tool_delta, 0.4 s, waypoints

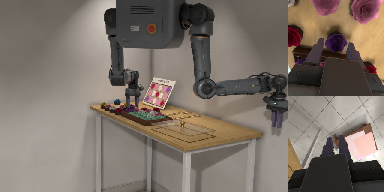R 644 413 1684, 0 100 0, 67 0 -74, 16. L -71 471 2405, 0 100 0, 85 0 53, 57. Base. Camera 1299, 0 16 99, 100 -1 0

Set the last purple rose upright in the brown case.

R500500500500500500500 L500500509500500500494
